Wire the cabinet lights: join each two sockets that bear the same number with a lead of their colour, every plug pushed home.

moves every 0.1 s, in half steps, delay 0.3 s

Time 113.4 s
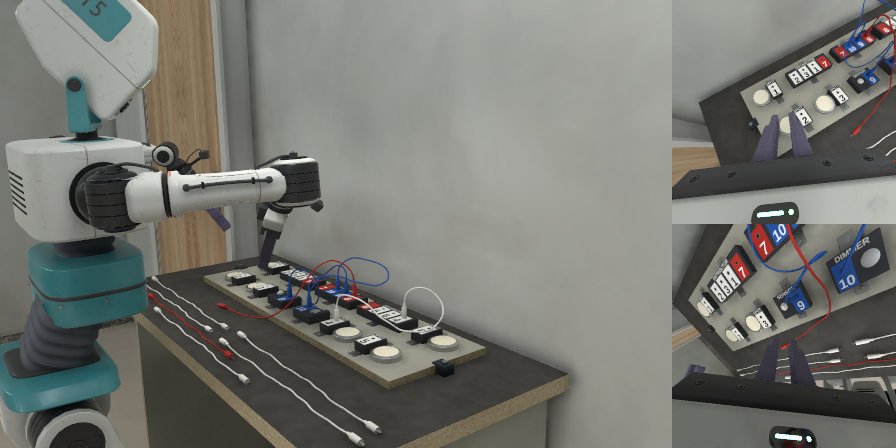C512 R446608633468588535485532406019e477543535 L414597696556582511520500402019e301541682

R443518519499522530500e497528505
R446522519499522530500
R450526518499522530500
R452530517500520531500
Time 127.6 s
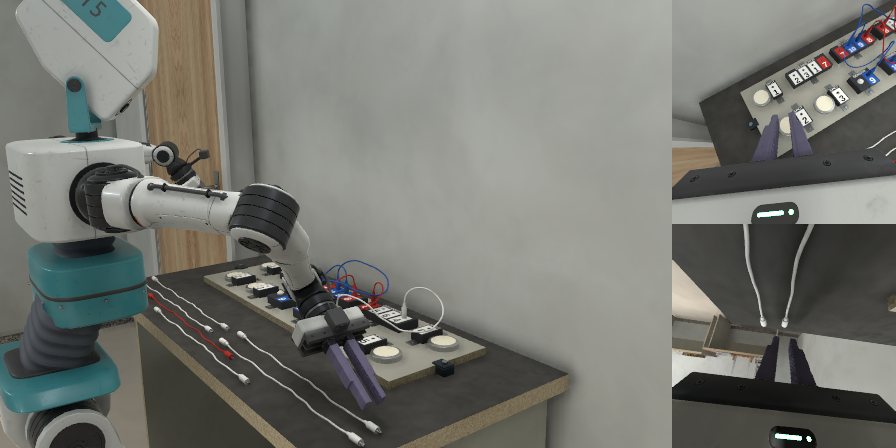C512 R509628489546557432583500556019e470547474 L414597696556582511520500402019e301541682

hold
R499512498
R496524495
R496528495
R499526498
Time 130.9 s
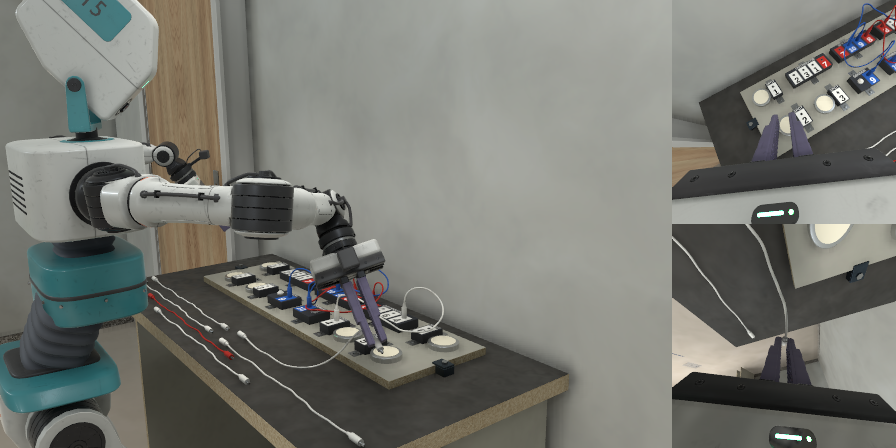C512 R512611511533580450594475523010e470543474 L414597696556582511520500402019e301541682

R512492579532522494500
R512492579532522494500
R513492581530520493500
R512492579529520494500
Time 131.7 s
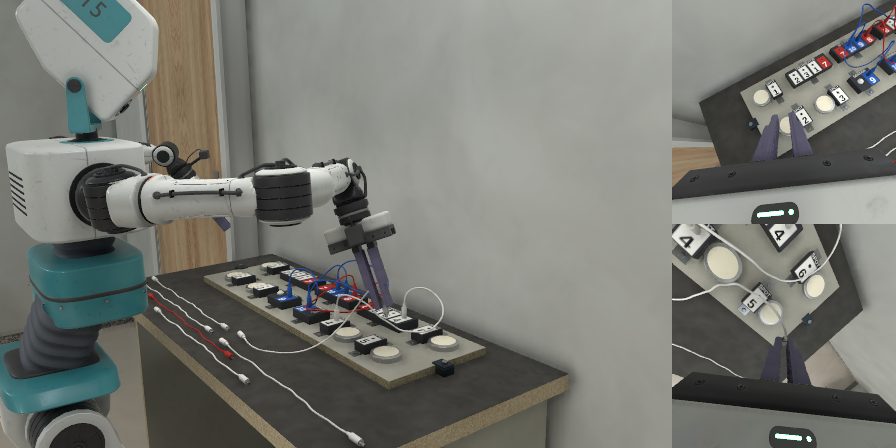C512 R518606548529594482591467475010e476540487 L414597696556582511520500402019e301541682

R512492579532520494500
R512492579532522494500
R512494579532522494500
R513498581530520493500
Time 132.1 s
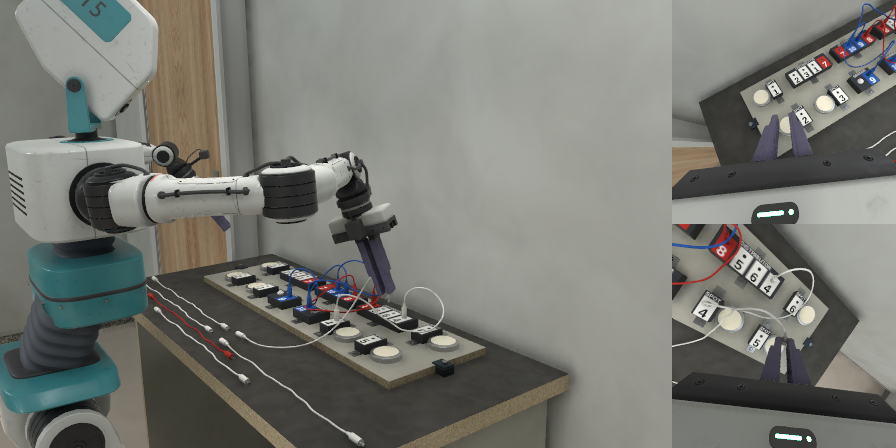C512 R520605565532595499584472453010e478540493 L414597696556582511520500402019e301541682

R512504579530520493500
R510512578532522494500e505514525
R511522575532522494500e502516527
R509540563530520493500
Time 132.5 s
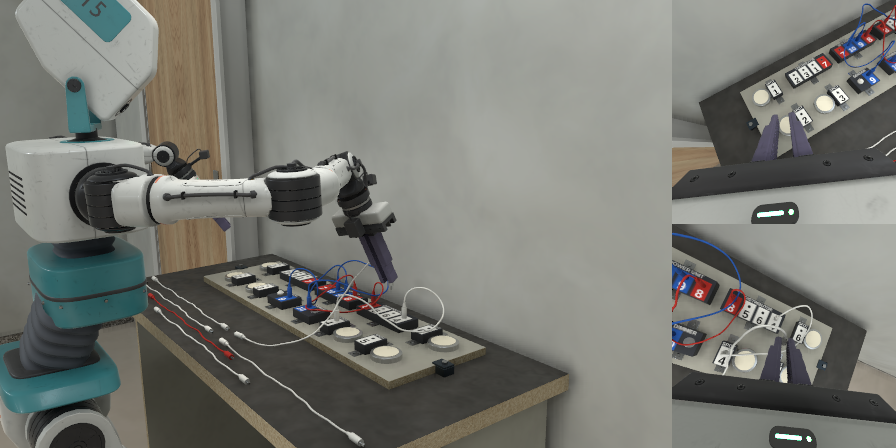C512 R522604581536592513574480436010e479543499 L414597696556582511520500402019e301541682

R507558549529520494500
R503566529520512496500
R501566510509504498500
R501546502
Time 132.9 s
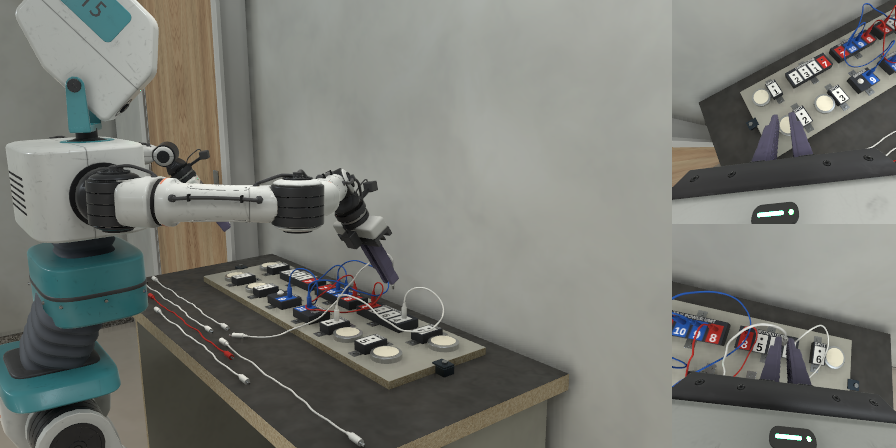C512 R525611598545585529560495421010e480547504 L414598696556582511520500402019e301541682

R502524499
hold
hold
hold
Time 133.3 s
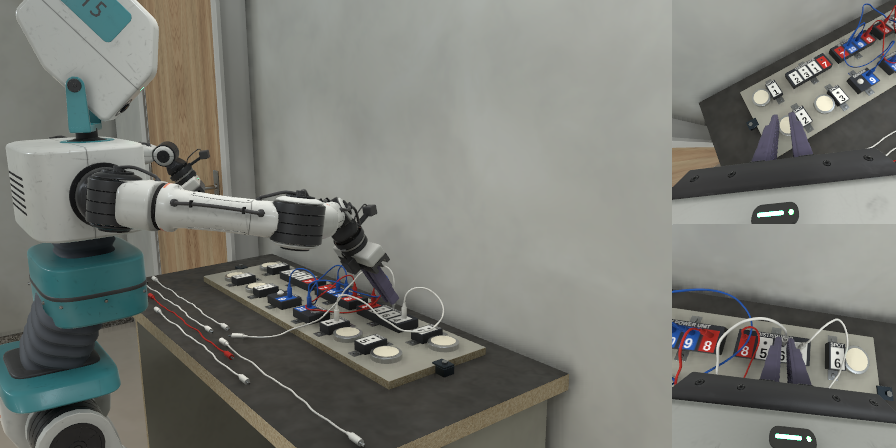C512 R525622600547582533557500418010e480555505 L414597696556582511520500402019e301541682

hold
R500500500
hold
hold
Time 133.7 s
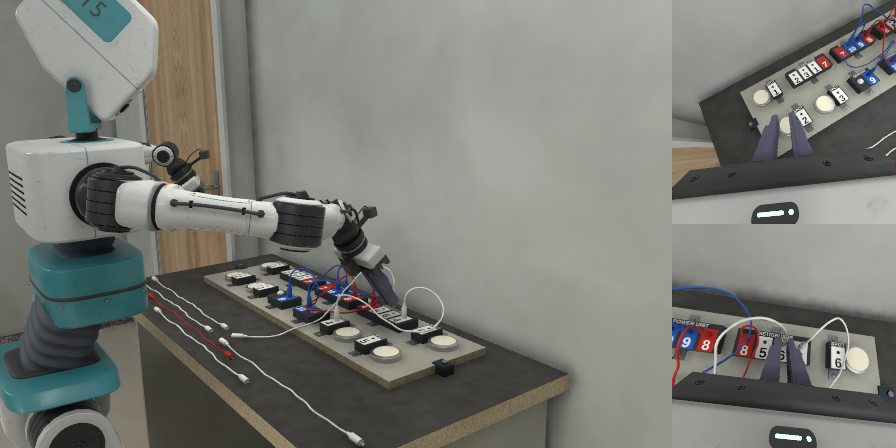C512 R525623600547582533557500418010e479555505 L414597696556582511520500402019e301541682

R498506501
R498514501
R500518500
R499520498
R496522498
R496526498
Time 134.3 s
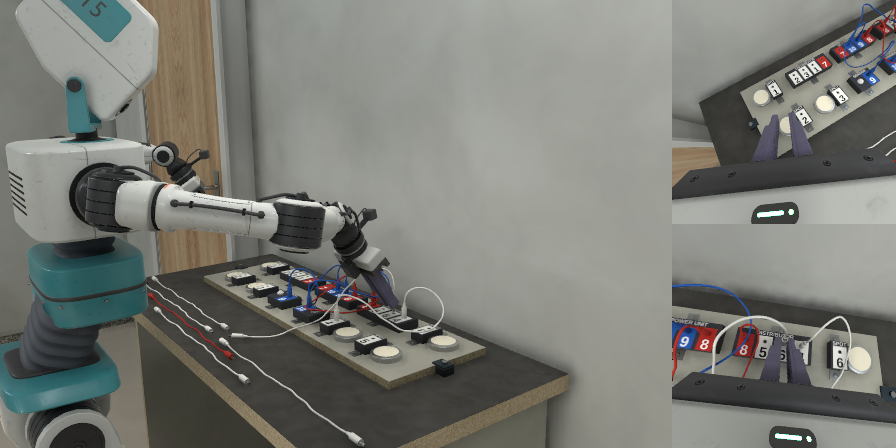C512 R525625600547582533557499418010e479556506 L414597696556582511520500402019e301541682

R495534497
R493536495e500504503
R493534495e501502507
R493532495
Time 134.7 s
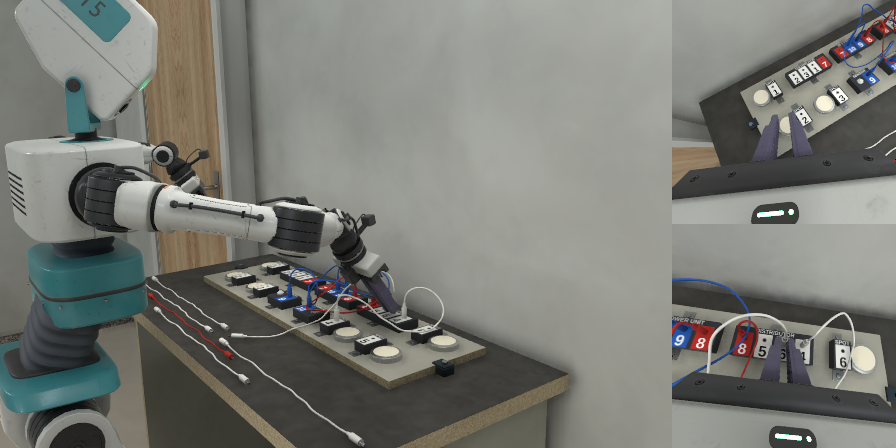C512 R525627600548581533557499418010e479558506 L414597696557582511520500402019e301541682

R496520498
R499506498
R500504500497500505500
hold
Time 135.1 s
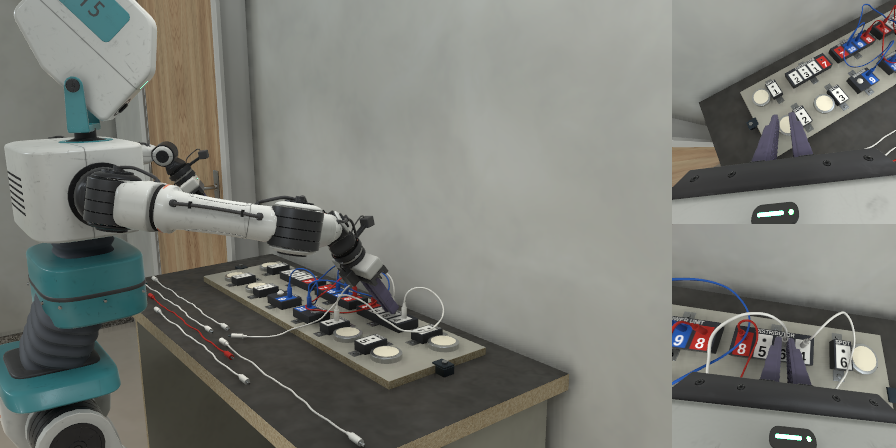C512 R525627600549580534557500418010e479557505 L414597696557582511520500402019e301541682

hold
hold
R500504500498500501510
R500504500498500501509
hold
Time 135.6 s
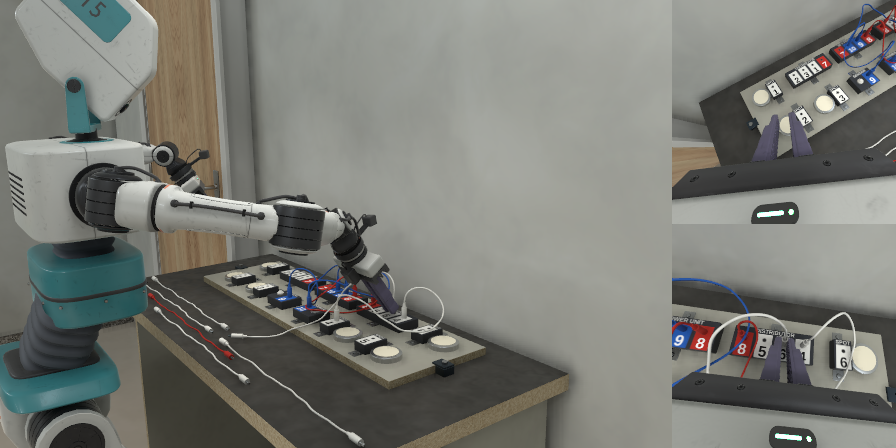C512 R525627600548582533557500418010e479557506 L414597696556582511520500402019e301541682

hold
hold
hold
hold
hold
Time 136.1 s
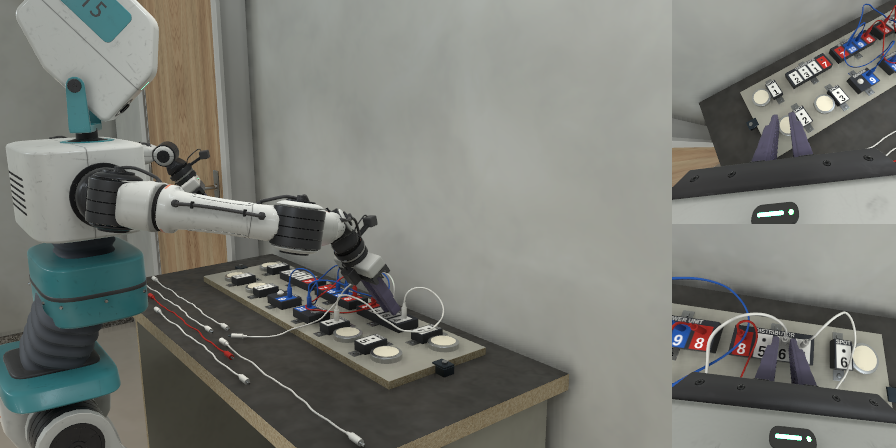C512 R525628600547582532557500418019e479557506 L414597696556582511520500402019e301541682

R483470489
R465442477
R460434474497506513500
R457440476493512526500
R449446480491512533500
R442452481493512535500
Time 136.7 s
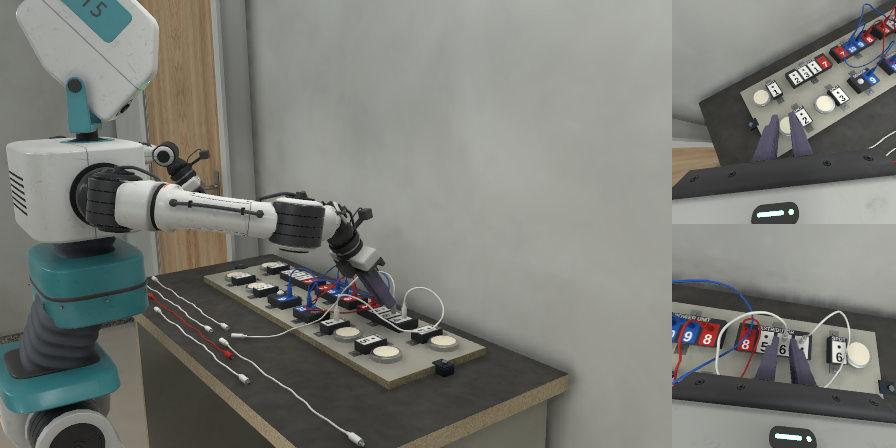C512 R521622598547582533557499418019e479554502 L414597696556582511520500402019e301541682

R436462486492514538500e503474513
R433472489492514538500e504476517
R429480490491514536500
R425486492491514536500
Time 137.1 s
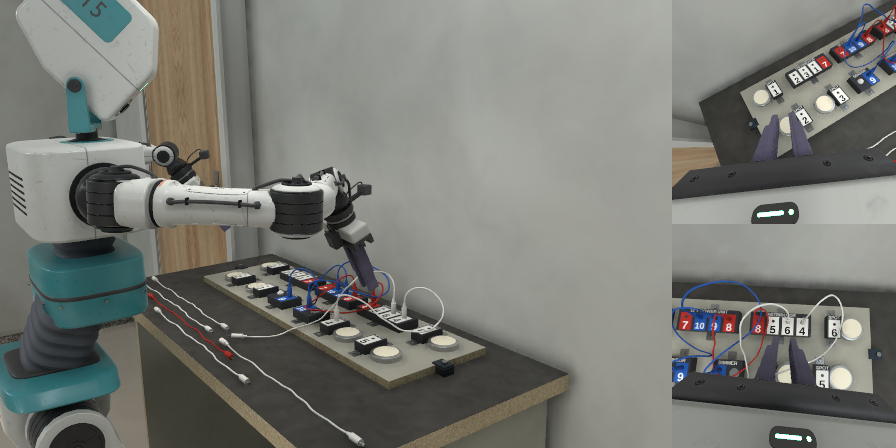C512 R511610593531592525549507413019e480548502 L414597696556582511520500402019e301541682

R425494495493514535500
R425500498493512535500
R426506499491512536500
R426510502491514536500
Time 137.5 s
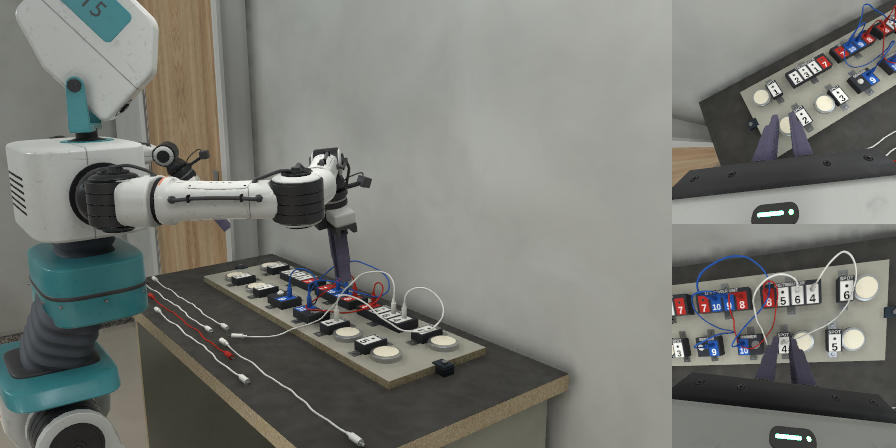C512 R495605591507598517537513408019e480545505 L414597696556582511520500402019e301541682

R425512501493514535500
R426512499493514535500
R426512502493512535500e499518508
R426512502493512535500e499518508
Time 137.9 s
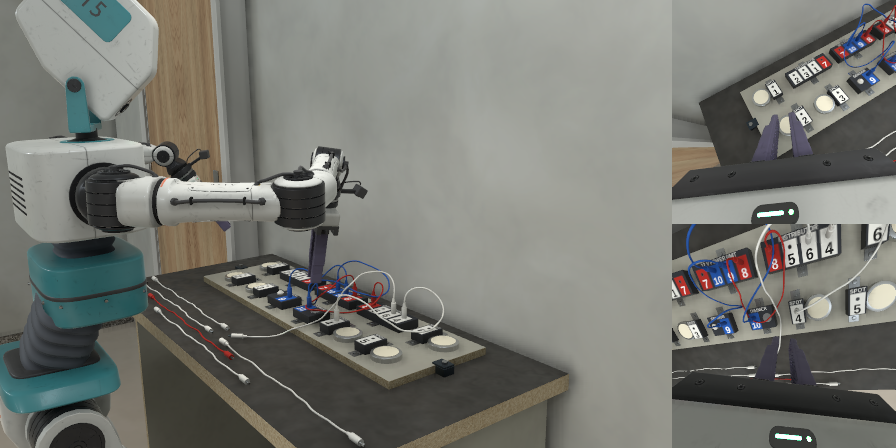C512 R481605590485598512525516404019e480547509 L414597696556582511520500402019e301541682

R426514502493514535500e498524504
R428518501493514535500
R429522500493512535500
R430526501493512535500
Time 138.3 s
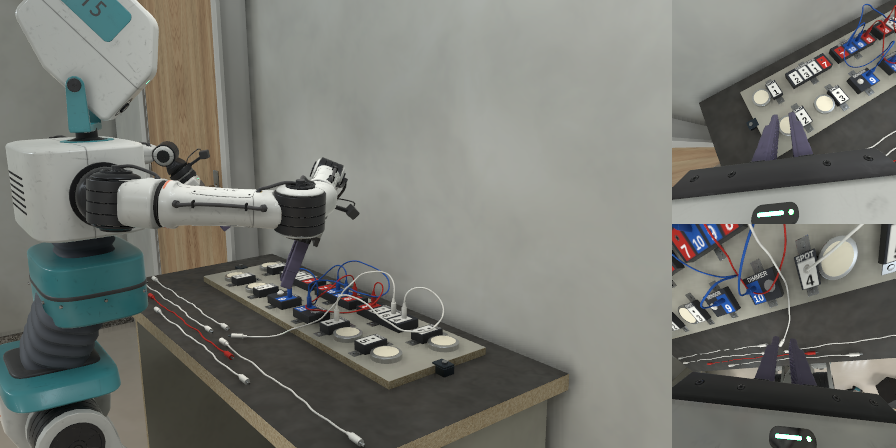C512 R465608591462592509511515402019e480551510 L414597696556582511520500402019e301541682

R433534501493514535500
R440542501494514534500
R452554499494514534500
R466562500493512532500
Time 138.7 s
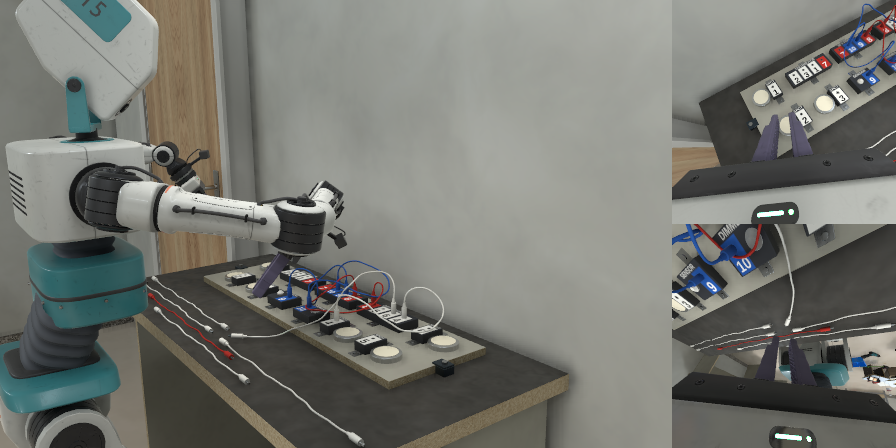C512 R447613591437577509496509400019e479559510 L414597696556582511520500402019e301541682

R482552500495508519500
R494532500
R500514500
hold
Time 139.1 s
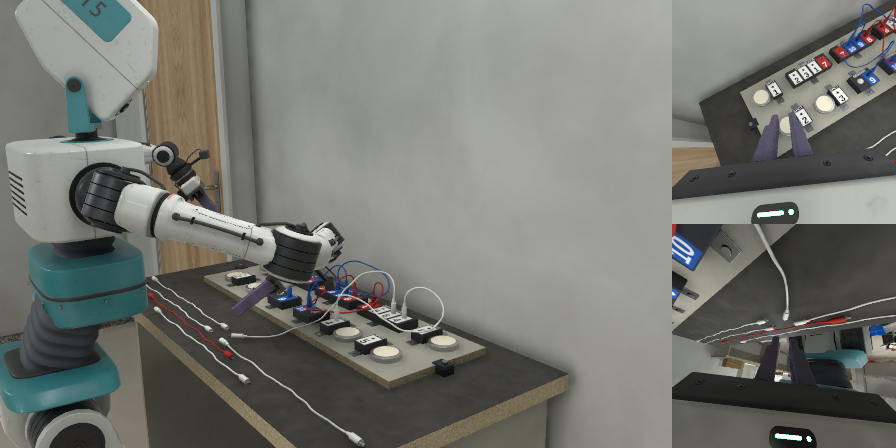C512 R436624591421560513485501401019e476571509 L414597696556582511520500402019e301541682

hold
hold
hold
R503510503
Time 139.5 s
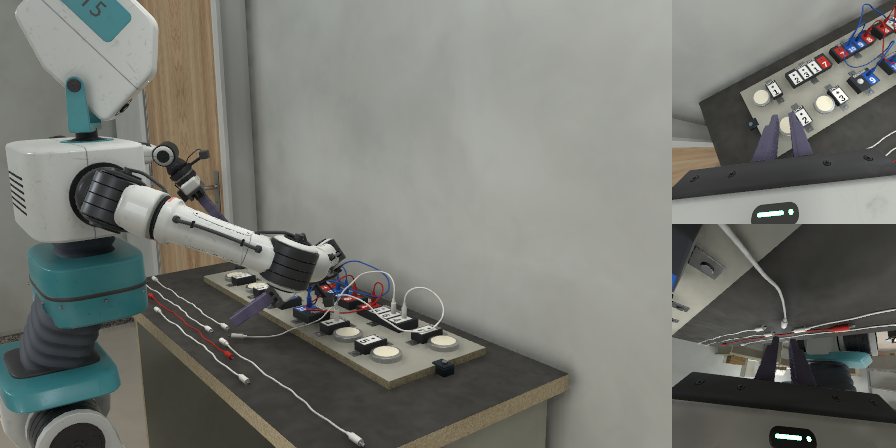C512 R435629591420558513484500401019e475573510 L414597696556582511520500402019e301541682

R504522507
R502526506500498500500
R501524502e499504511
R500524500500500500500
R500522500
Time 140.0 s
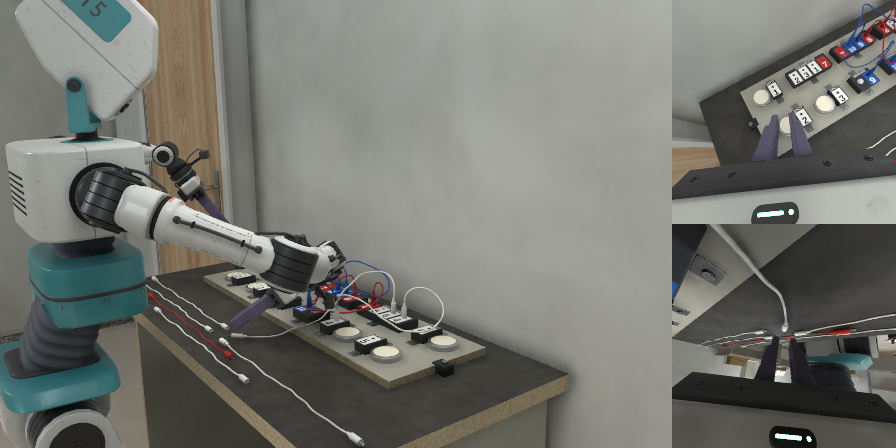C512 R435630591420558513484500401019e475574511 L414597696556582511520500402019e301541682

R500516500
hold
hold
R500500500500500500481
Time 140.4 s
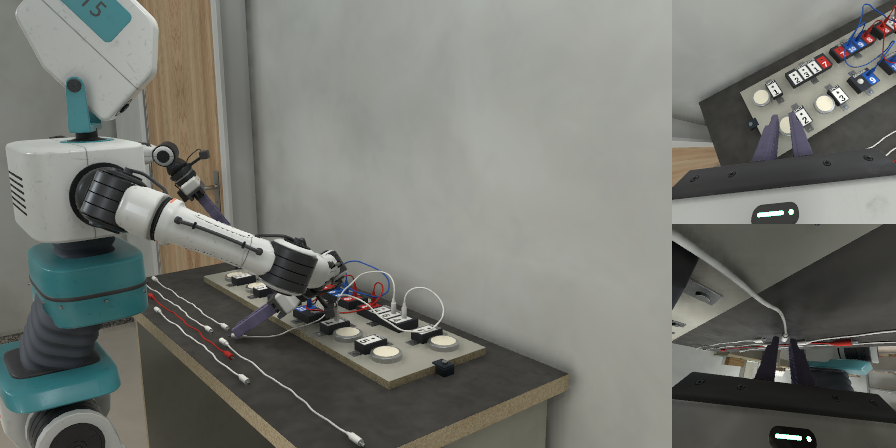C512 R436636592419558513484500401019e474576513 L414597696556582511520500402019e301541682

hold
hold
hold
hold
hold
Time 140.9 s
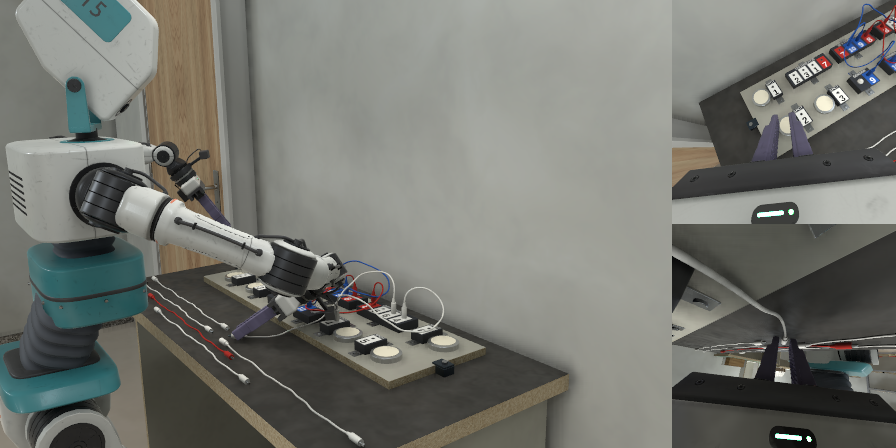C512 R436637592419558513484500401019e474576513 L414597696556582511520500402019e301541682

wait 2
R503466500500500494500
R507430499501498489500
R523414496502494477500
R542416494503490469500
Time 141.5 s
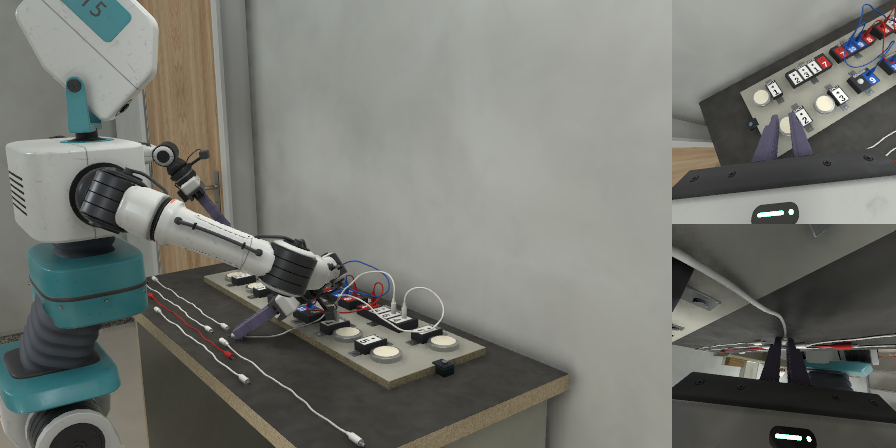C512 R436637592419558513484500401011e474576513 L414597696556582511520500402019e301541682

R562428490503490466500e518430493
R576442488502490465500
R586458485503490463500
R591472487503490463500
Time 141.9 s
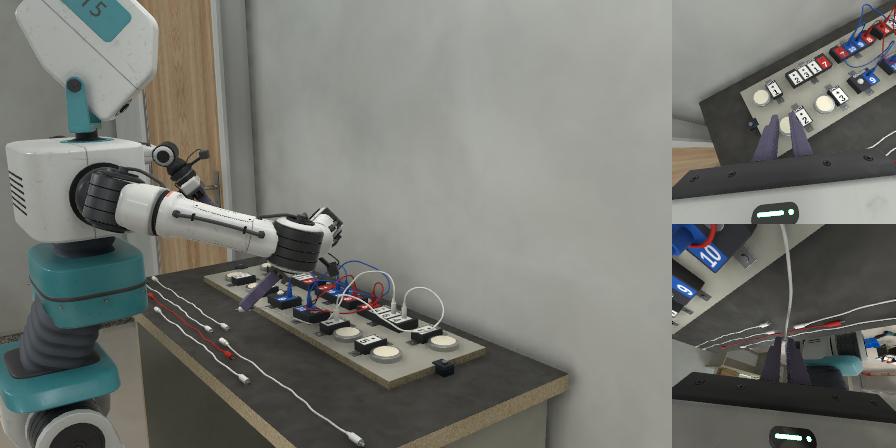C512 R441620591430570511488504401011e478565509 L414597696556582511520500402019e301541682

R595482486503492463500
R596486484503492463500
R596488484503492463500
R595490486502490462500
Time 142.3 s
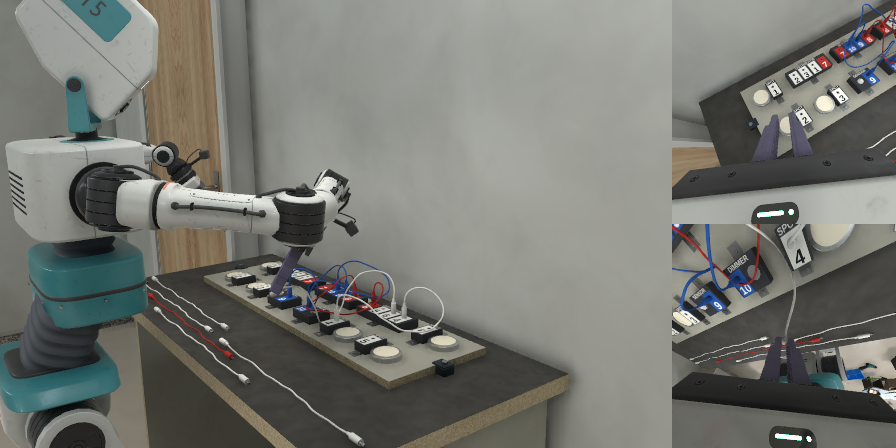C512 R461610588453588509498509400011e480554508 L414597696556582511520500402019e301541682

R595490486502490462500
R598490486503492463500e500476484
R596492484503492463500
R595490486503490463500
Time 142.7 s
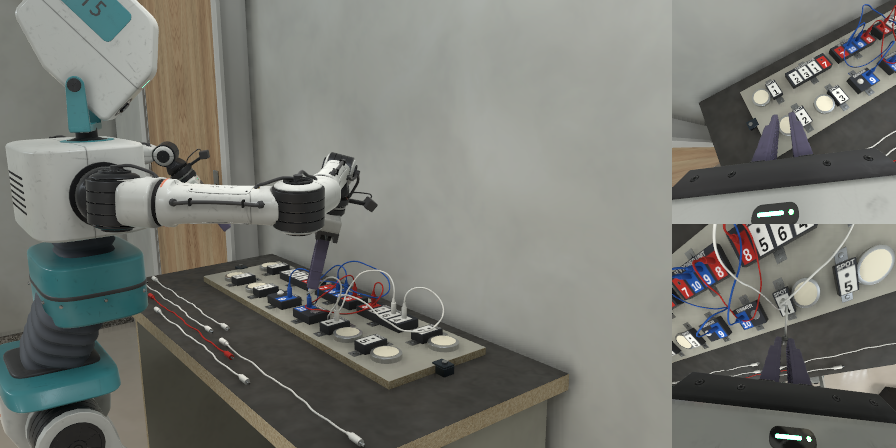C512 R482607585479597509508511401011e480548506 L414597696556582511520500402019e301541682

R595490486503490463500
R596490484503492463500
R596492484503492461500
R595496486503492461500
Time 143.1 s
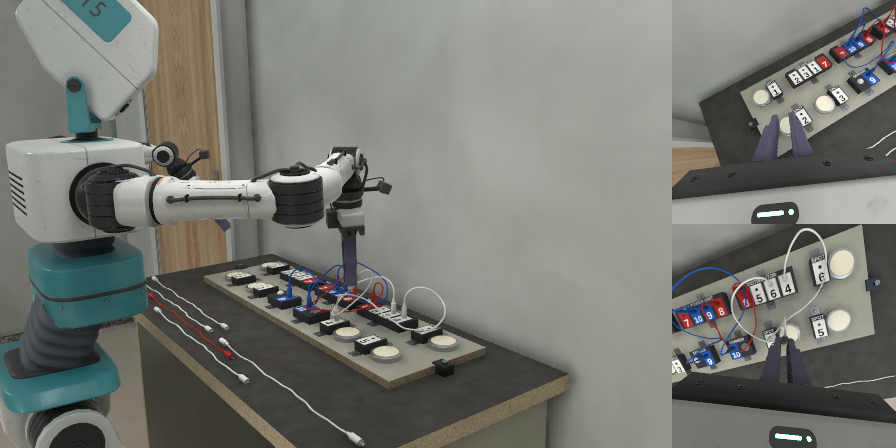C512 R501605582502599510517510402011e480544503 L414597696556582511520500402019e301541682

R595506486503490463500
R592518485503490463500e495508475
R581540487503492463500
R565558490504492465500
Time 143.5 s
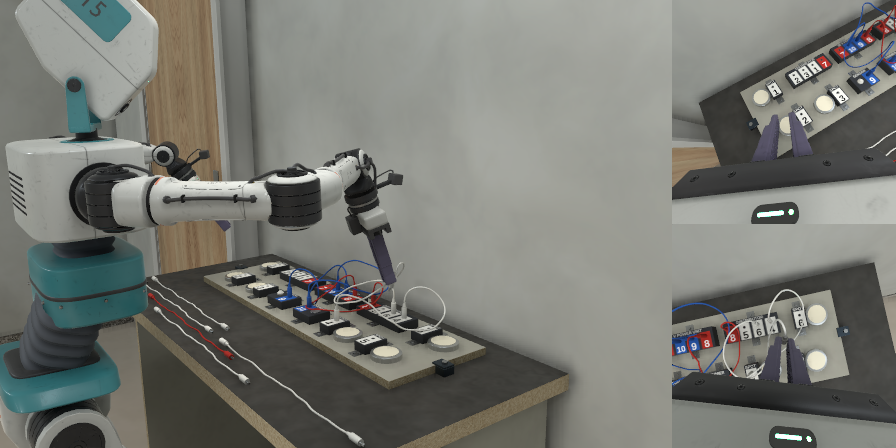C512 R525604578532594514526506404011e479544498 L414597696556582511520500402019e301541682

R537572495503494476500
R512570498
R500548500
R498524501
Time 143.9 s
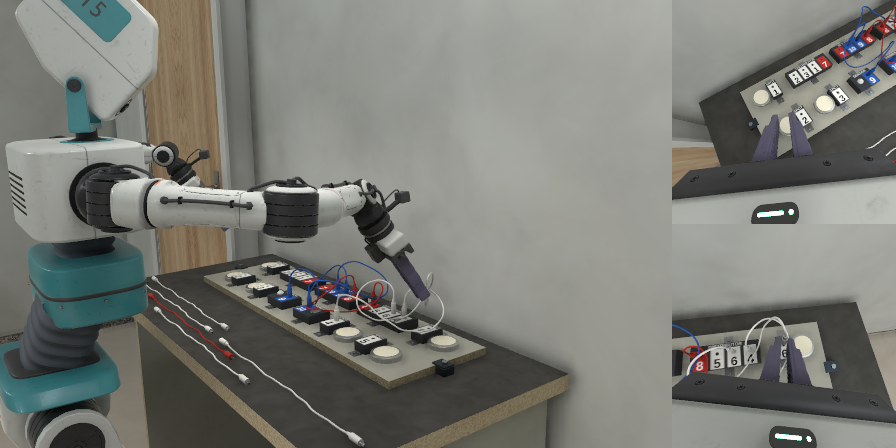C512 R540612576551584518533501406011e478548494 L414597696556582511520500402019e301541682

R500508500
hold
hold
hold
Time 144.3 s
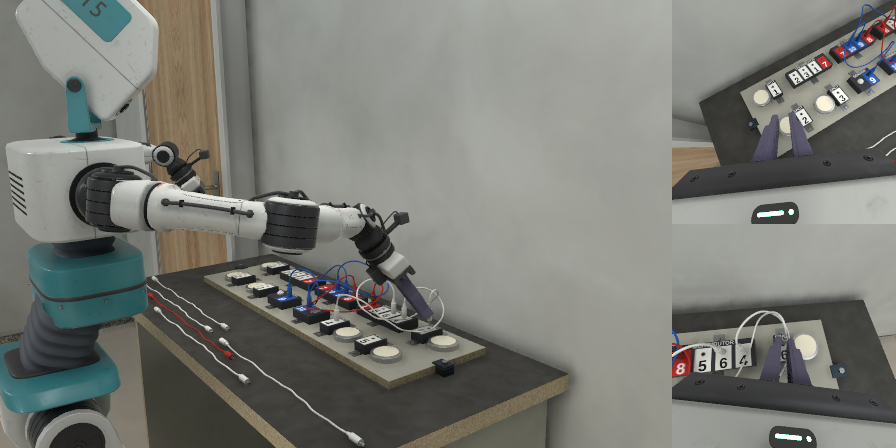C512 R542622576555581520534500406011e478553494 L414597696556582511520500402019e301541682

hold
R500506500
R497514500
R497520500
R498520501
R497522500
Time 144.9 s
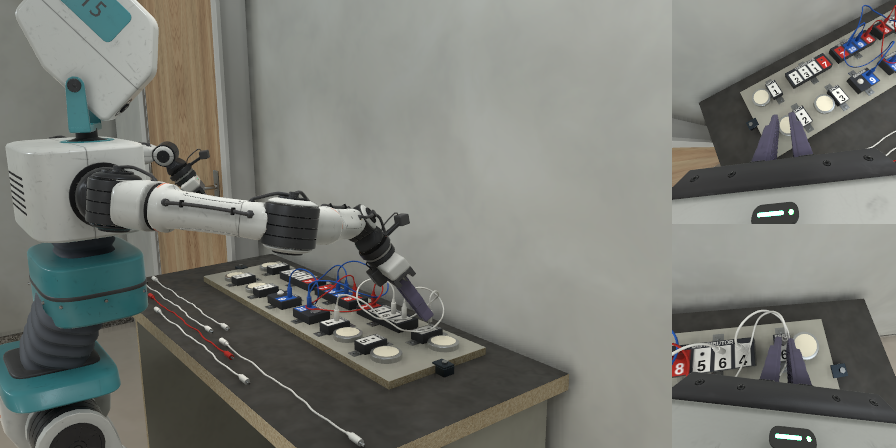C512 R542623576554582520534500406011e478553494 L414597696556582511520500402019e301541682

R496526498
R496534498
R493536498
R492536496e501502504
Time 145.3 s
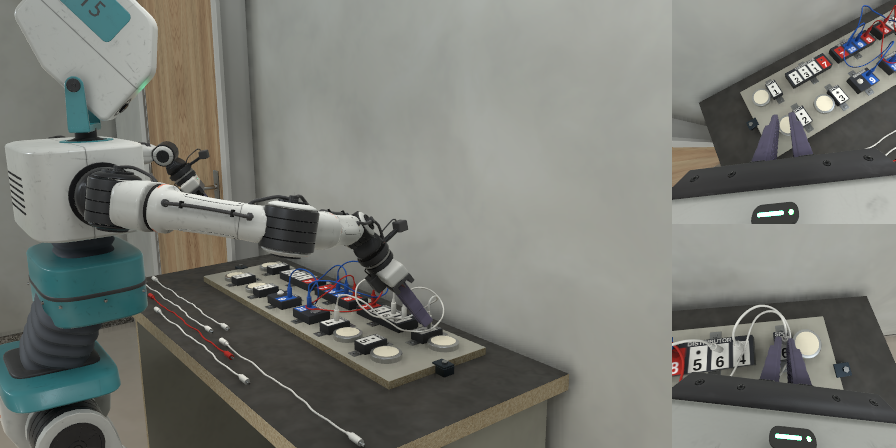C512 R541626575555581520534500406011e477555494 L414597696557582511520500402019e301541682

R492532496
R496520498
R499506498
R500504500
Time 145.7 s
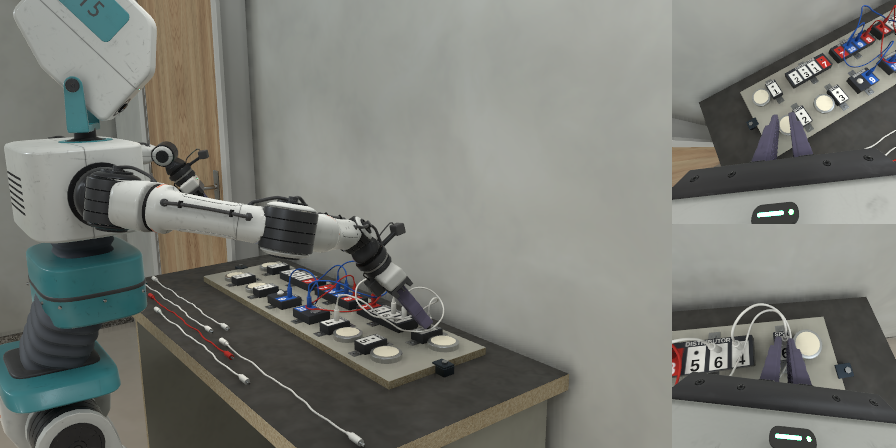C512 R542627576558579521533500406011e477556494 L414597696557582511520500402019e301541682

hold
hold
hold
R500504500500500500510
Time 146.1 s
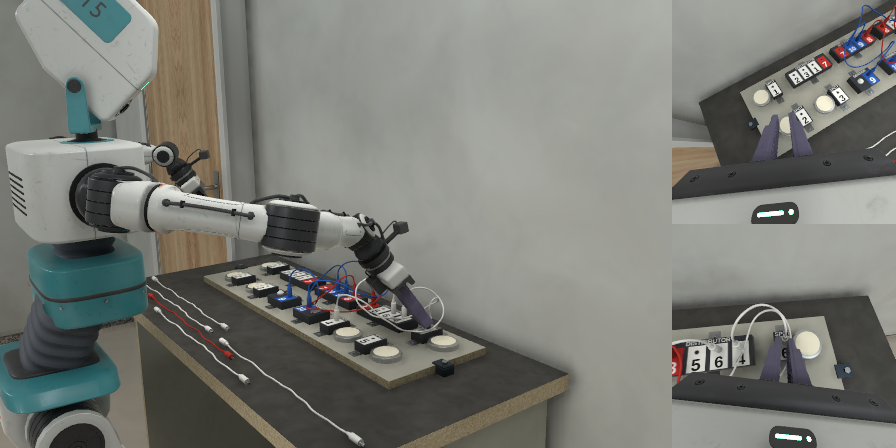C512 R542627576555581520534500406011e478555494 L414597696556582511520500402019e301542682

R500504500500500500508
hold
R500502500
hold
hold
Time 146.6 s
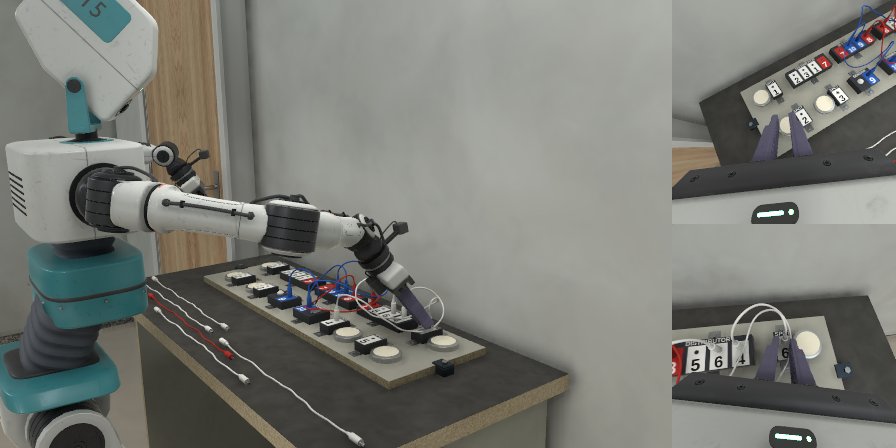C512 R542627576555581520534500406021e478555494 L414597696556582511520500402019e301541682

hold
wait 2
R481472493
R463444487500500503500
R453434485503508513500
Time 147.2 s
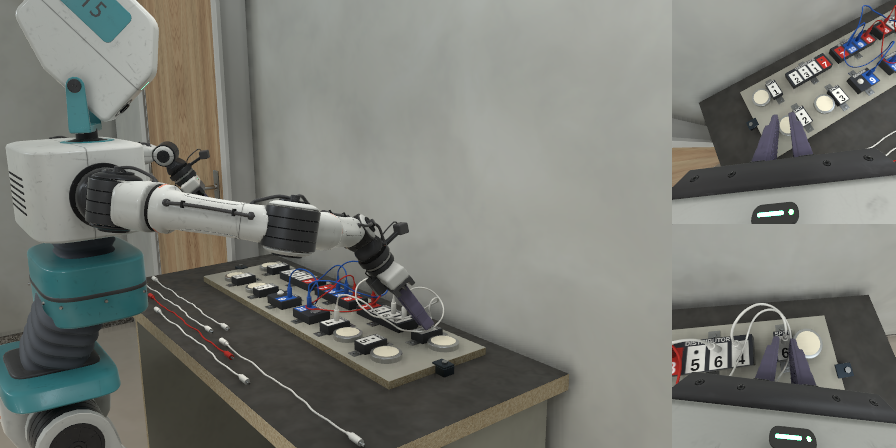C512 R542627576555581520534500406019e478555494 L414597696556582511520500402019e301541682

R447440487507514523500
R443446491508518528500
R438452492509520529500
R431462495510520531500e497476487
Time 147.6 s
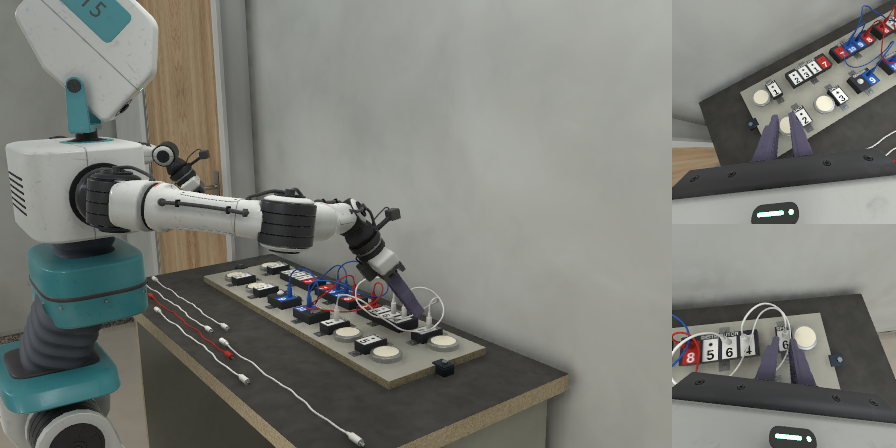C512 R536620574554582520533501406019e477551489 L414597696556582511520500402019e301541682

R426470499510518534500
R423478502509518532500
R423488505509520532500
R423494508510520531500
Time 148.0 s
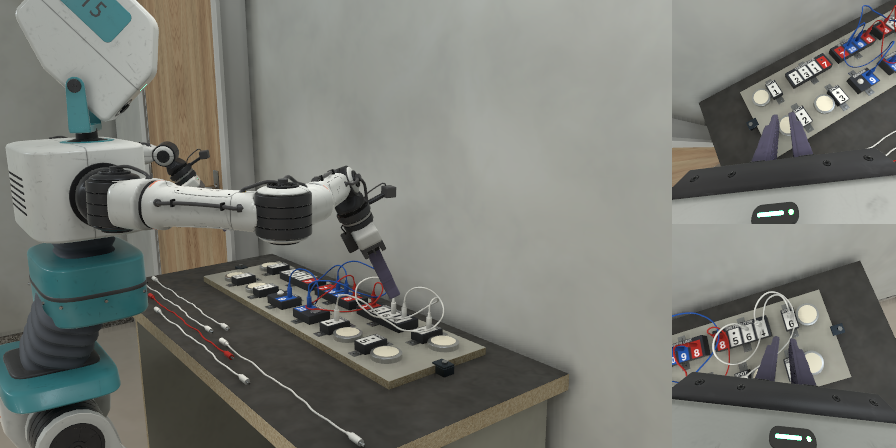C512 R521607572537591520516514402019e476546486 L414597696556582511520500402019e301541682

R422500510510518531500
R421504512510518531500
R421508512509520532500
R424510512509520532500
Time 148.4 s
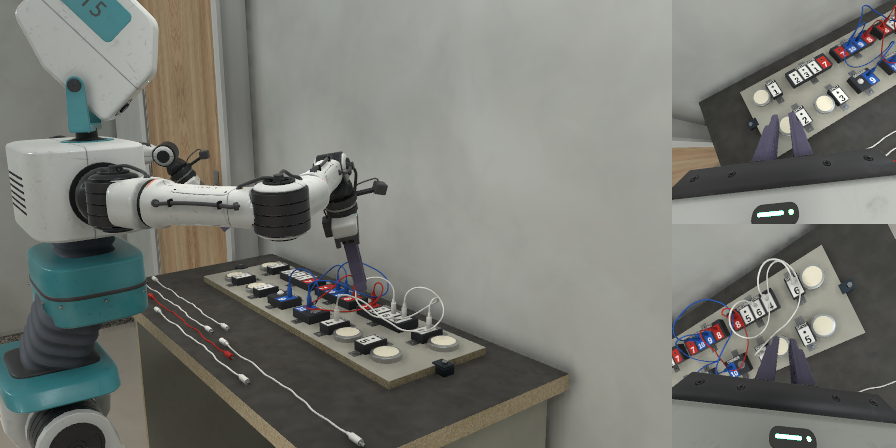C512 R505604572518596522498523403019e475545484 L414597696556582511520500402019e301541682

R424510512510518531500
R424510512510518531500
R424508512510518531500
R422510513510518531500e490504479
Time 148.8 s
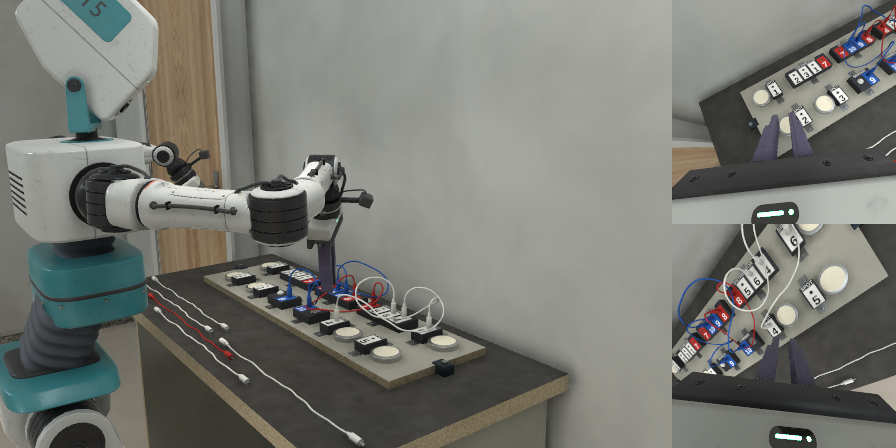C512 R487605575499596528477527406019e474547482 L414597696556582511520500402019e301541682

R421510512510518531500
R421508512510518531500
R422510510510520531500
R424512512510520531500
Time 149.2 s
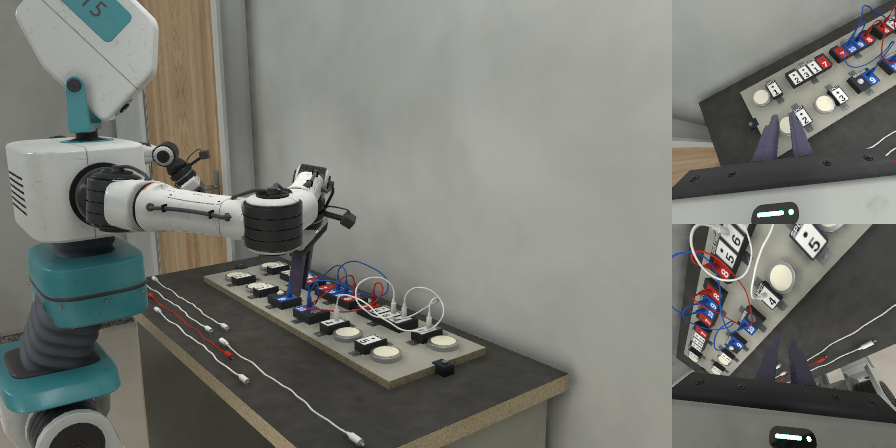C512 R470608577482591536458526413019e472549478 L414597696556582511520500402019e301541682

R424514512510518531500
R424518512510518531500
R425522511510518531500
R428530511512518529500
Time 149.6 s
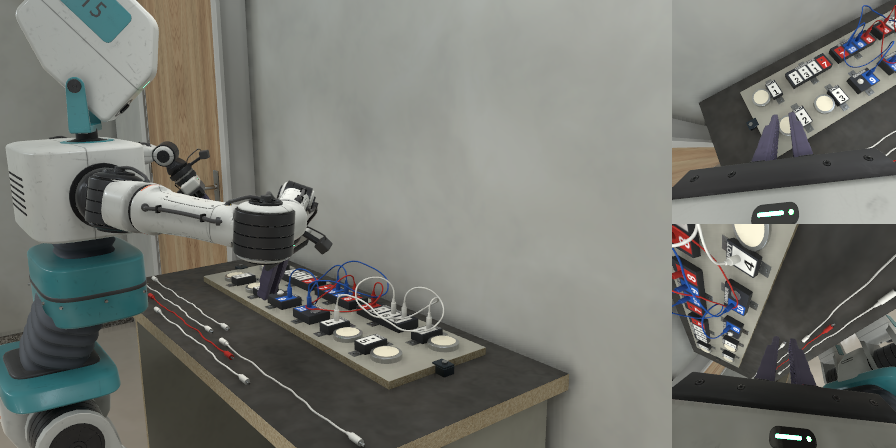C512 R453610580468583546440521422019e469552473 L414597696556582511520500402019e301541682

R435542510512520529500
R448554507510518531500
R463562505509516529500
R481552503506510516500
